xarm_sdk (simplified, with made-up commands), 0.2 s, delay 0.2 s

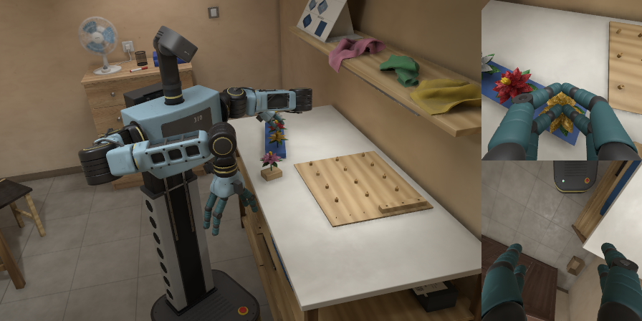R 504 -139 327, 0 0 -100, 0 100 0, 112, tips 19 -66 131, 19 66 131, -19 66 131, -19 -66 131. L -84 614 150, 20 61 -77, 95 -31 0, 0, tips 19 6 131, 19 -7 131, -19 -5 130, -19 8 130. Base. Camera 1199 -626 956, -69 53 -48, 64 76 -8
right.set_servo_cartesian([503.6, -139.1, 326.9, -179.9, -0.2, 180.0])
right.set_gripper_position(850)
right.move_thumb(18.6, -65.8, 131.2)
right.move_index(18.6, 65.7, 131.2)
right.move_middle(-18.6, 65.7, 131.2)
right.move_ring(-18.6, -65.7, 131.2)
left.set_servo_cartesian([-83.7, 614.1, 150.0, 179.8, -39.7, 72.1])
left.set_gripper_position(0)
left.move_thumb(18.6, 5.8, 130.9)
left.move_index(18.6, -7.1, 130.8)
left.move_middle(-18.6, -5.4, 130.3)
left.move_ring(-18.6, 7.6, 130.3)
base.move(0.0, 0.0, 0.0)

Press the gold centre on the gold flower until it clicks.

right.set_servo_cartesian([503.6, -139.1, 326.8, -180.0, -0.1, 180.0])
left.set_servo_cartesian([-93.2, 608.1, 161.3, 179.8, -39.7, 72.1])
left.move_thumb(18.6, 6.8, 130.4)
left.move_index(18.6, -6.1, 129.9)
left.move_middle(-18.6, -4.7, 129.4)
left.move_ring(-18.6, 7.1, 129.8)
base.move(-0.1, 0.0, 0.0)
